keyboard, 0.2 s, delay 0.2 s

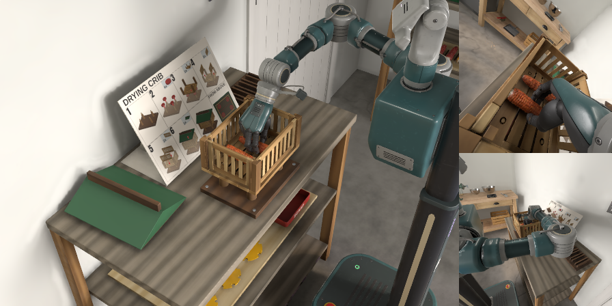R 67 1119 1245, -1 100 -1, -56 -1 -83, 23, tips 16 27 124, 23 65 125, 7 64 125, -10 42 56, -22 42 51. Base. Camera 2063, -1 68 73, 100 2 0

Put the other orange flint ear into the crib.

> r2 z8 thumb 0 -2 0 index 0 1 0 middle 0 1 0
